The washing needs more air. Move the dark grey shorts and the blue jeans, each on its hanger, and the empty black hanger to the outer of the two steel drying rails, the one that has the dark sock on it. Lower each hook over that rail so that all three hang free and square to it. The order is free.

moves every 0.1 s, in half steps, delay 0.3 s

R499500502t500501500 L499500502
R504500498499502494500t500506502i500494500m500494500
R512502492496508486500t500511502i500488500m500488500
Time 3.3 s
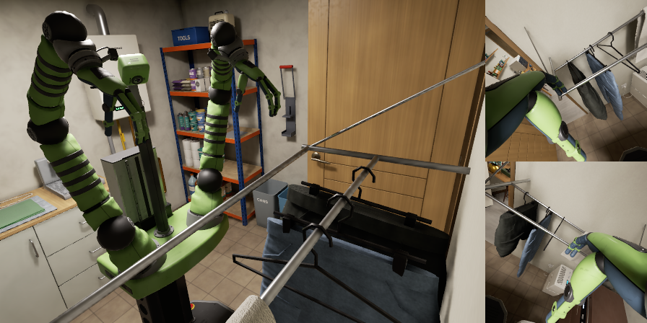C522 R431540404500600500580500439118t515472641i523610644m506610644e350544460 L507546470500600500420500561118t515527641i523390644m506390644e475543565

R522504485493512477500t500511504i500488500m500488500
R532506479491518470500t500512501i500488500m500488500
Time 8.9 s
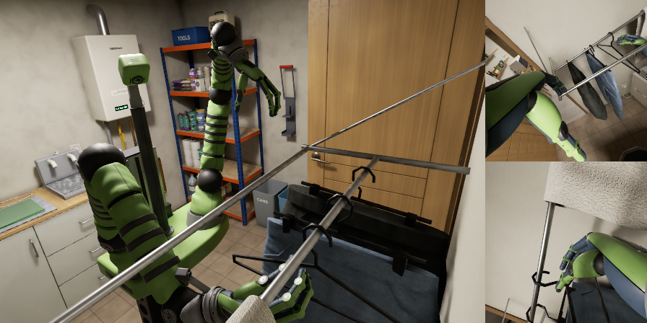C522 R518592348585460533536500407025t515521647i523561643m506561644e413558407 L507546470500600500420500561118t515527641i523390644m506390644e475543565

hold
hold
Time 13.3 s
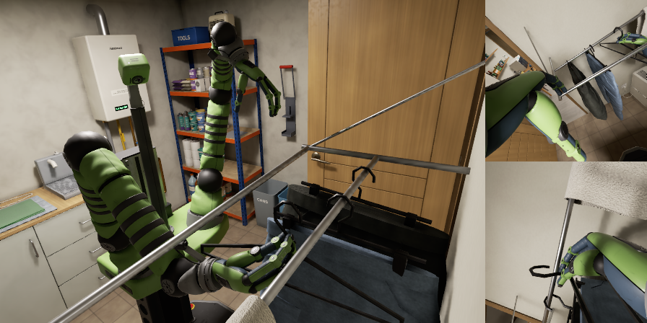C522 R512585359586459529532500405004t515530646i523552644m506547643e401551414 L507546470500600500420500561118t515527641i523390644m506390644e475543565

R395550529498506499500i499495498m500498500
R397548530500506500500t501506500m500498499
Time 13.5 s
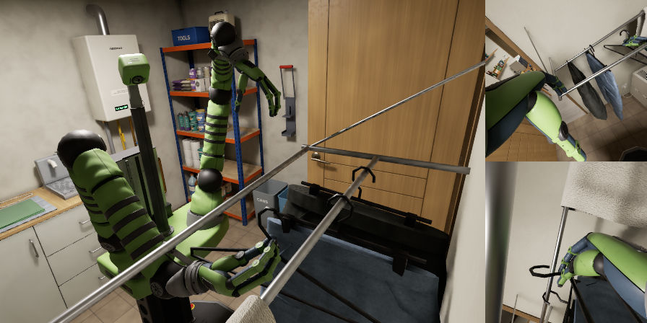C522 R503590361587459528530500405004t515530646i523552644m506547643e397550414 L507546470500600500420500561118t515527641i523390644m506390644e475543565

R397542530500506500500
R401524531
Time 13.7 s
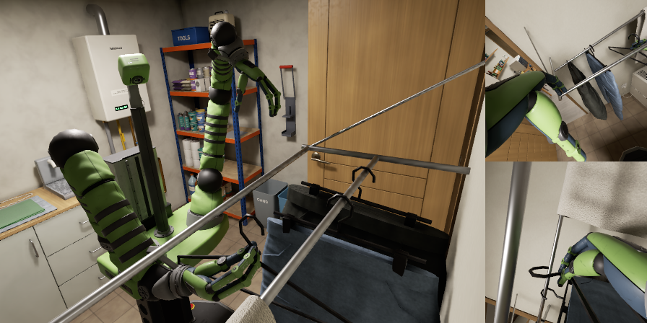C522 R494594363587459526528500404003t514531647i523551643m506548644e392549414 L507546470500600500420500561118t515527641i523390644m506390644e475543565

R408506529498504499500
R421482522
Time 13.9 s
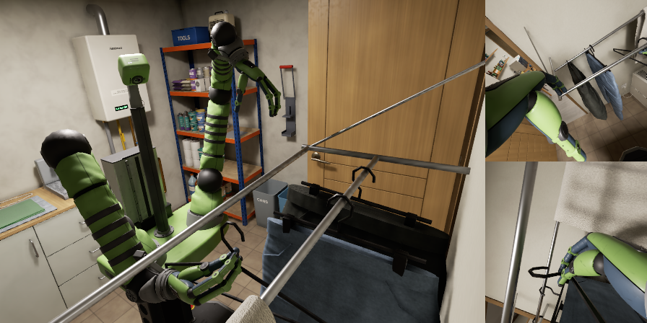C522 R485599365588459524526500403003t514531647i523551643m506547644e388549414 L507546470500600500420500561118t515527641i523390644m506390644e475543565

R433468516499504502500t501504499i499496498
R444454509499504502500t501503500i499497499
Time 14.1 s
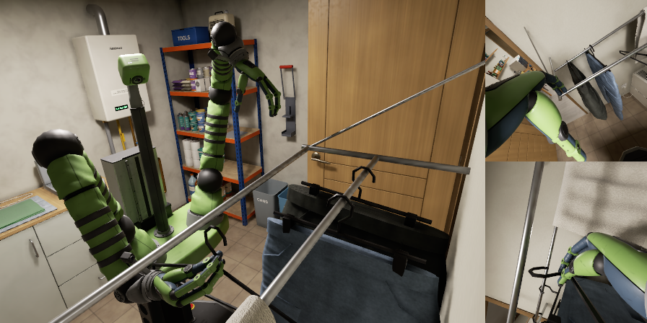C522 R476600367588459522525500403003t514531647i523551644m506547644e382548414 L507546470500600500421500561118t515527641i523390644m506390644e475543565

R452448505500504500500
R464442497
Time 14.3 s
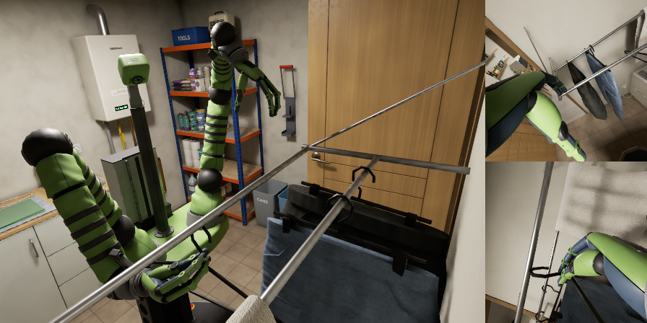C522 R470598369589459521523500403003t514531646i523551643m506547644e373547417 L507546470500600500421500561118t515527641i523390644m506390644e475543565

R476440488500504500500
R491446480
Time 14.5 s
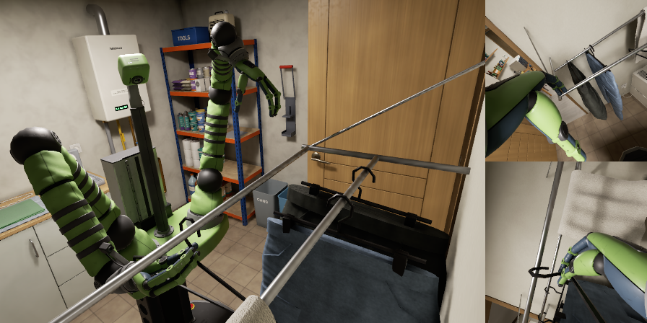C522 R465593369589459520522500402003t515531646i523552644m506547643e364547421 L507546470500600500420500561118t515527641i523390644m506390644e475543565

R501458473500504500500
R514474470
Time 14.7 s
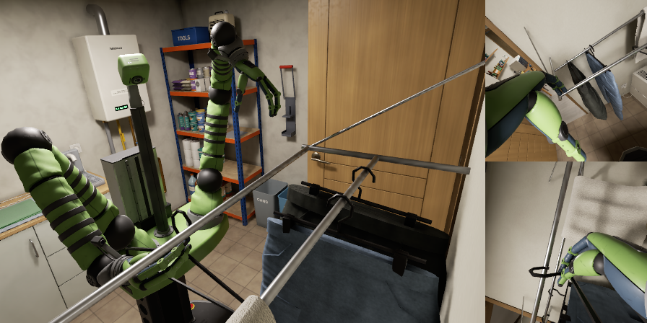C522 R463588368589459519521500402003t515531647i523552644m506547643e357548424 L507546470500600500420500561118t515527641i523390644m506390644e475543565

R520486472
R524500476
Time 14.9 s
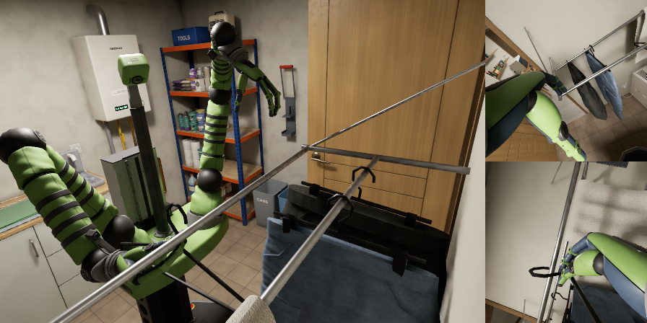C522 R463584365589459518520500402003t515531647i523552644m506547643e354548425 L507545470500600500420500561118t515527641i523390644m506390644e475543565

R523508480500502500500
R520518485
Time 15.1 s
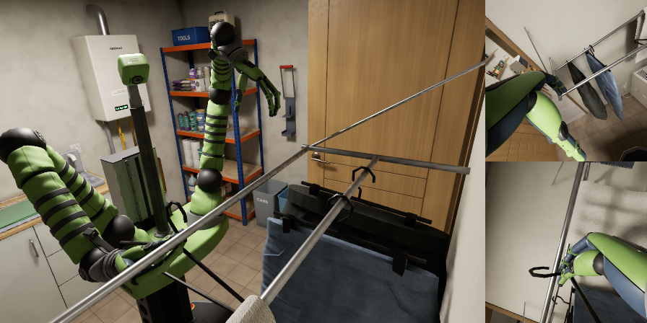C522 R465583362589459518520500402003t515531647i523552644m506547643e356548424 L507546470500600500420500561118t515527641i523390644m506390644e475543565

R516524490
R509530495
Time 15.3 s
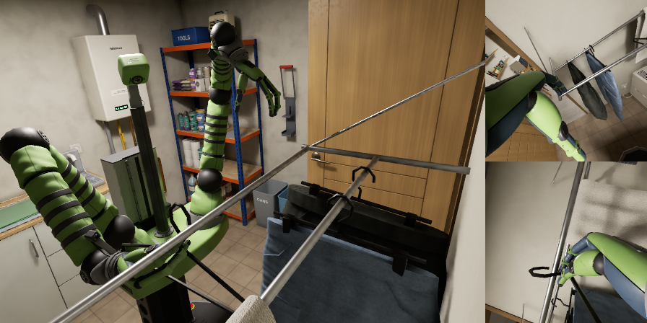C522 R467583360589459518520500402003t515531647i523552644m506547643e360547423 L507546470500600500420500561118t515527641i523390644m506390644e475543565

R504532498
R500530500
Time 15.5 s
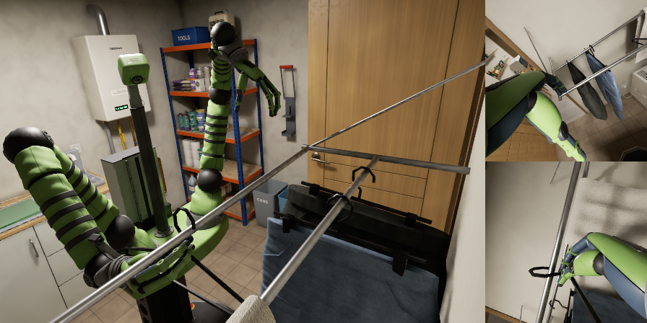C522 R469585359590459517519500402003t515531647i523552644m506547643e364547421 L507546470500600500420500561118t515527641i523390644m506390644e475543565

R499526502
R499516504
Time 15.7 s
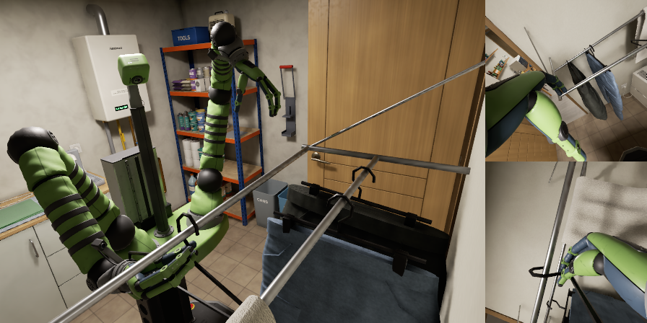C522 R469588359590459517519500402003t515531647i523552644m506547643e367547419 L507546470500600500420500561118t515527641i523390644m506390644e475543565

hold
hold
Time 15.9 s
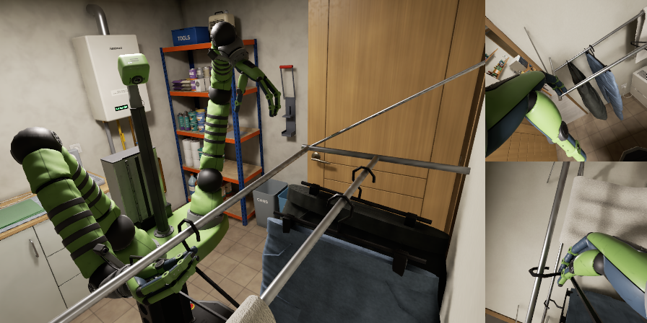C522 R469591358590459517519500402003t515531647i523552644m506547643e370547418 L507546470500600500420500561118t515527641i523390644m506390644e475543565

Rt501504500i500496498
Rt501505500i500495498
